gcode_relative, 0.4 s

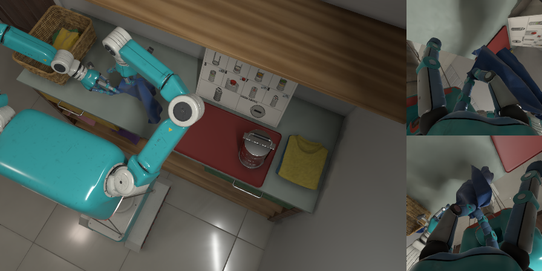R 383 -111 353, 1 0 -100, -99 -15 -1, 0, tips 0 -6 122, 95 0 109, 0 7 122, -95 0 109. L 357 26 195, 7 -70 -71, 99 -3 13, 0, tips 0 4 124, 75 0 122, 0 -4 127, -75 0 122. Base. Camera -44 -583 1330, 31 14 -94, 40 -92 0

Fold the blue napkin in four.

T1 G91 G1 X-4.5 Y-1.0 Z-5.9 A0.0 B0.0 C-1.2 S0.0
T2 G91 G1 X-2.6 Y15.1 Z10.7 A5.5 B0.5 C0.6 S0.0
